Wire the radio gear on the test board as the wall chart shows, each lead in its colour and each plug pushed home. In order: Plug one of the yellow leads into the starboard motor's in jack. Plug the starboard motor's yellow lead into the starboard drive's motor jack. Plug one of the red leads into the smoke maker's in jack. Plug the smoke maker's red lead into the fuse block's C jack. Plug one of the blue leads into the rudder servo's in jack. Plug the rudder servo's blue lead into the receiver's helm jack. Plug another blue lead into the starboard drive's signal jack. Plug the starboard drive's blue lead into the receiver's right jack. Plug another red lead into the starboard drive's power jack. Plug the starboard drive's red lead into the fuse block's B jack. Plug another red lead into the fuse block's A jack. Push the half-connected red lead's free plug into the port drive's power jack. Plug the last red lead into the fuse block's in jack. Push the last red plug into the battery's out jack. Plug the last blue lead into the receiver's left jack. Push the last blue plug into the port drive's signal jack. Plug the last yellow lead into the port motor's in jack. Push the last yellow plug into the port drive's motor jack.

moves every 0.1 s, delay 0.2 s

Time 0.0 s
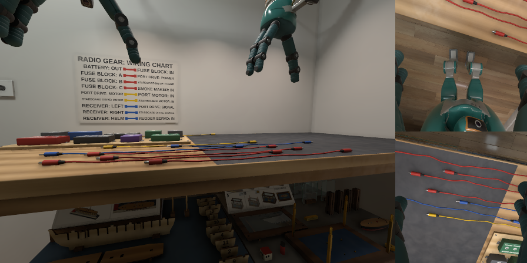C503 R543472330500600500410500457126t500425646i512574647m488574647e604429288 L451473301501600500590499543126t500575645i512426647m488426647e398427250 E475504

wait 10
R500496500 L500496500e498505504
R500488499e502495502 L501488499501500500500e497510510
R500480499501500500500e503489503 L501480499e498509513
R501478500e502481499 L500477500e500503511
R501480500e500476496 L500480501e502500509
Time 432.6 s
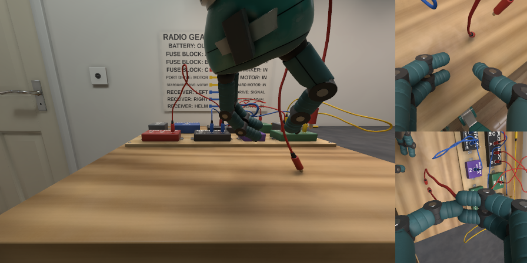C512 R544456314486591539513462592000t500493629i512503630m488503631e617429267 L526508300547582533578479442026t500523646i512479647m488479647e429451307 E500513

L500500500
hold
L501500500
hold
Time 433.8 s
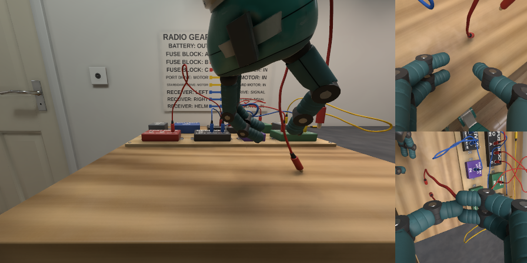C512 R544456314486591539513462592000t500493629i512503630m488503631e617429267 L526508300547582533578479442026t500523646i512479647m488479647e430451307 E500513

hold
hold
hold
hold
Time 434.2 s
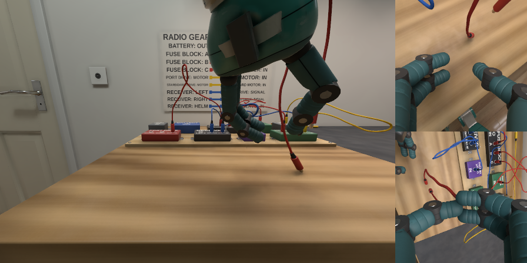C512 R544456314486591539513462592000t500493629i512503630m488503631e617429267 L526508300547582533578479442026t500523646i512479647m488479647e430451307 E500513

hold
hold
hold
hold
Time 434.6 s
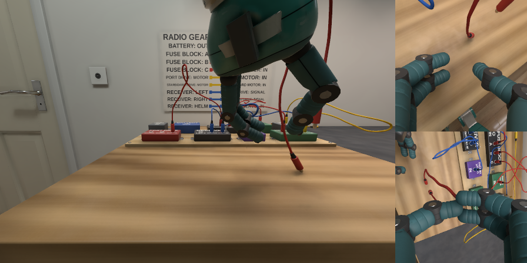C512 R544456314486591539513462592000t500493629i512503630m488503631e617429267 L526508300547582533578479442026t500523646i512479647m488479647e430451307 E500513

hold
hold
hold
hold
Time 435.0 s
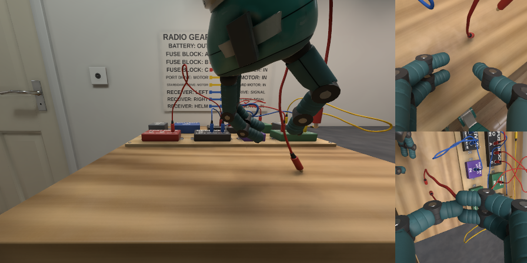C512 R544456314486591539513462592000t500493629i512503630m488503631e617429267 L526508300547582533578479442026t500523646i512479647m488479647e430451307 E500513

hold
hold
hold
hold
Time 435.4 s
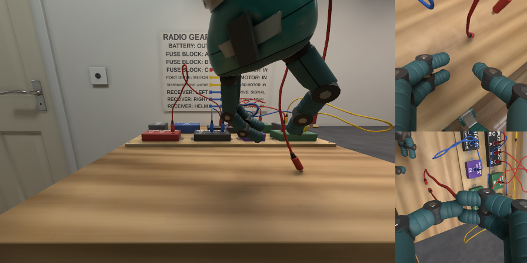C512 R544456314486591539513462592000t500493629i512503630m488503631e617429267 L526508300547582533578479442026t500523646i512479647m488479647e430451307 E500513

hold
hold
R500497500 L510508499499505496500
R499495500 L520516499498509493500e501521504
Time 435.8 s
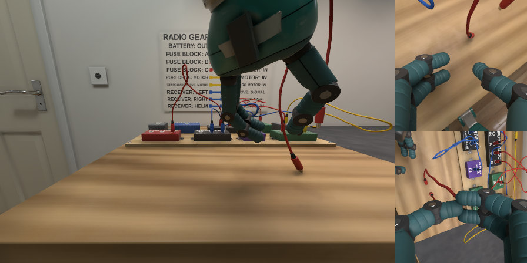C512 R544456314486591539513462592000t500493629i512503630m488503631e617429267 L526508300547582533578479442026t500523646i512479647m488479647e430451307 E500513

R499495500 L522518501497509492500e500524504
R500496500 L521516503498508492500e500522503
L517513507499505495500
L513509510
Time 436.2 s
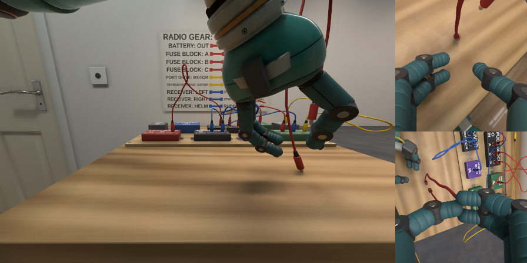C512 R544454314486591539513462592000t500493629i512503630m488503631e617428267 L534515300558578524569469434027t500523646i512479647m488479647e430458308 E500513

L511506513
L509505513
L505503508
hold
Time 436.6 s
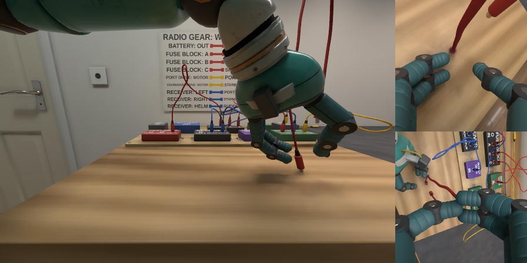C512 R544454314486591539513462592000t500493629i512503630m488503631e617428267 L540518305561576522566467432027t500523646i512479647m488479647e433463309 E500513

L500500500
hold
hold
hold
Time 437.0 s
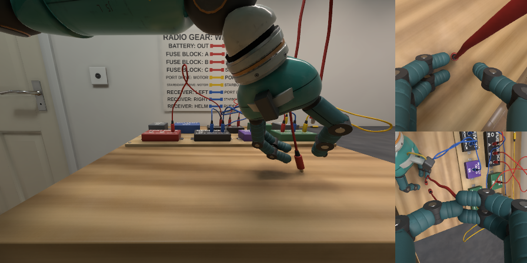C512 R544454314486591539513462592000t500493629i512503630m488503631e617428267 L541519306561576522566467432027t500523646i512479647m488479647e434464309 E500513

hold
hold
hold
hold
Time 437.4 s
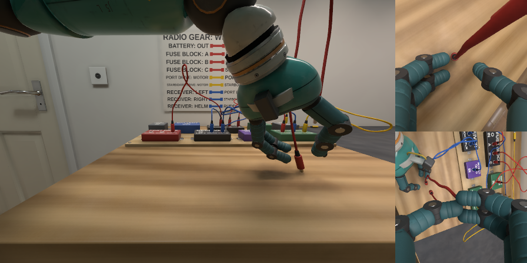C512 R544454314486591539513462592000t500493629i512503630m488503631e617428267 L541519306561576522566467432027t500523646i512479647m488479647e434464309 E500513

hold
hold
hold
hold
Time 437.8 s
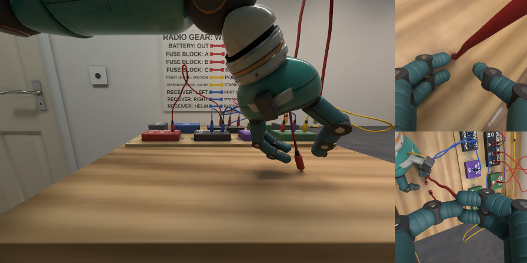C512 R544454314486591539513462592000t500493629i512503630m488503631e617428267 L541519306561576522566467432027t500523646i512479647m488479647e434464309 E500513

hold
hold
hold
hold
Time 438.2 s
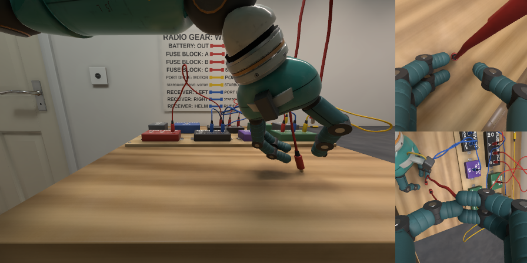C512 R544454314486591539513462592000t500493629i512503630m488503631e617428267 L541519306561576522566467432027t500523646i512479647m488479647e434464309 E500513

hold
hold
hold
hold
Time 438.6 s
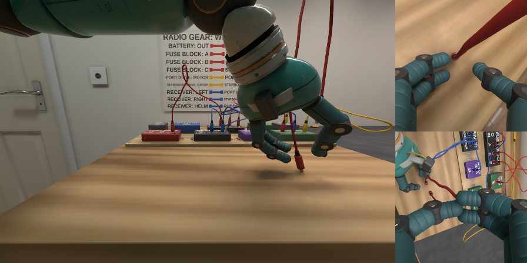C512 R544454314486591539513462592000t500493629i512503630m488503631e617428267 L541519306561576522566467432027t500523646i512479647m488479647e434464309 E500513

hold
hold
L502503503499500499500
L503507506498500499500
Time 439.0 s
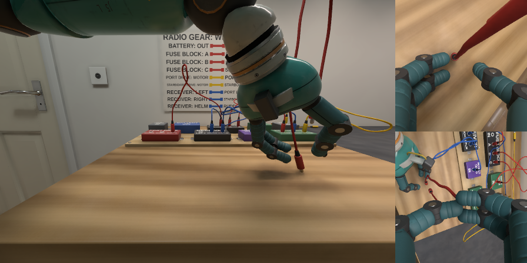C512 R544454314486591539513462592000t500493629i512503630m488503631e617428267 L541519306561576522566467432027t500523646i512479647m488479647e434464309 E500513

L503508506498500499500
L504508504
L504508502
L503507500
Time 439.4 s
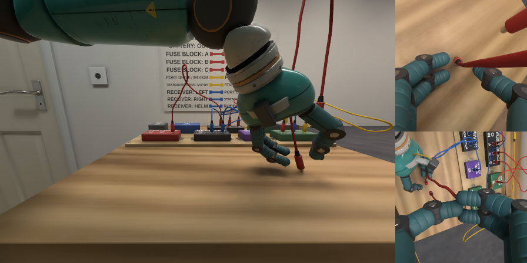C512 R544454314486591539513462592000t500493629i512503630m488503631e617428267 L542521308562576521565465433027t500523646i512479647m488479647e434466309 E500513

L501504500
L500502500
hold
hold
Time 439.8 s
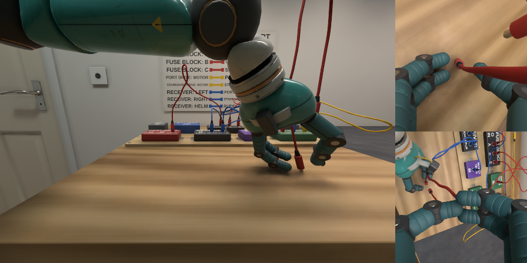C512 R544454314486591539513462592000t500493629i512503630m488503631e617428267 L543524308562576521565465433027t500523646i512479647m488479647e435469309 E500513

Lt500495500i500504500m500505500
Lt500494500i500505500
Lt500494500m500505500
Lt500494500i500505500m500506500
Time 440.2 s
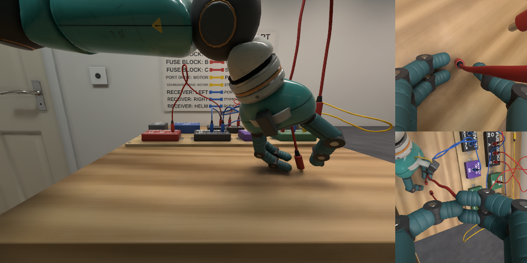C512 R544454314486591539513462592000t500493629i512503630m488503631e617428267 L543524308562576521565465433023t500520646i512480647m488481647e435469309 E500513

Lt500494500i500505500m500505500
Lt500494500i500505500m500506500
Lt500494500i500505500m500506500
Lt500494500i500505500m500506500
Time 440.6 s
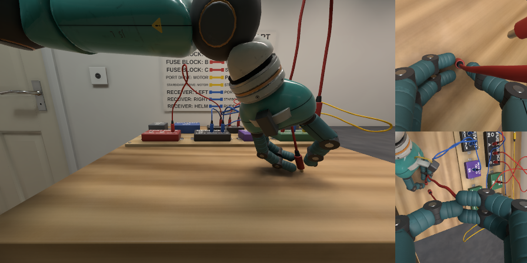C512 R544454314486591539513462592000t500493629i512503630m488503631e617428267 L543524308562576521565465433011t500514646i512485647m488487647e435469309 E500513

Lt500499500i500501500m500506500
Lt500496498i500503499m500502499
Lt500493496i500507497m500503498
Lt500488494i500510496m500505496
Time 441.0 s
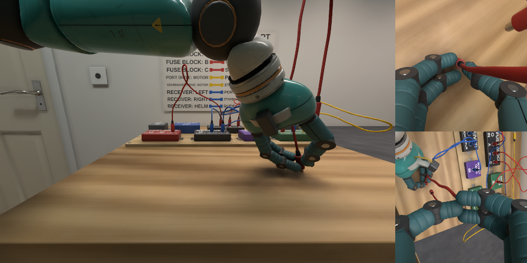C512 R544454314486591539513462592000t500493629i512503630m488503631e617428267 L543524308562576521565465433002t500510647i512487647m488494647e435469309 E500513

Lm500505497
Li500511496m500504498
Lt500491496i500512495
hold
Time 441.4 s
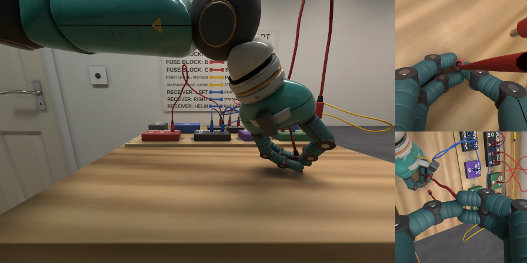C512 R544454314486591539513462592000t500493629i512503630m488503631e617428267 L543524308562576521565465433000t500507645i512487647m488497644e435469309 E500513

hold
hold
hold
hold
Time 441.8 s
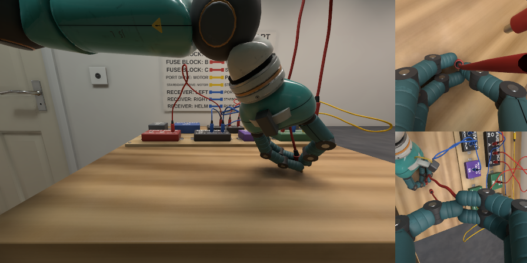C512 R544454314486591539513462592000t500493629i512503630m488503631e617428267 L543524308562576521565465433000t500507645i512487647m488497644e435469309 E500513

hold
hold
hold
hold
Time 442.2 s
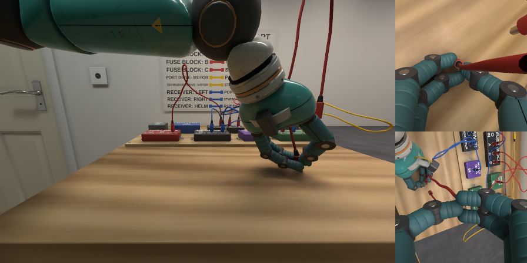C512 R544454314486591539513462592000t500493629i512503630m488503631e617428267 L543524308562576521565465433000t500507645i512487647m488497644e435469309 E500513

R507492501500504502500 L499485503t500492497
R513484502499509504500 L497470506
R514480504498511505500 L494465511500499502500e495468497
R510479507498511505500 L491468516499498504500e496468496
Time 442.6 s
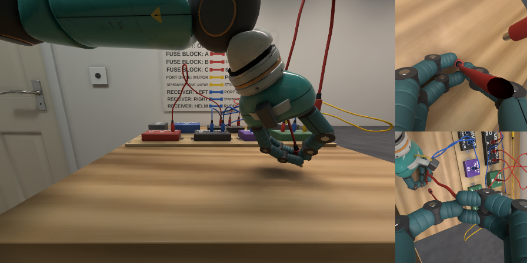C512 R546451314486591540518463591000t500493629i512503630m488503631e617428267 L543520309562576521565465433000t500507645i512487647m488497644e435467309 E500513

R507478509499512504500 L490468520500498505500t500490495i500510496
R504479511499512504500 L490470520500497505500
R501479511499511505500 L489470521500497505500
R500480510498511505500 L489471522500497505500
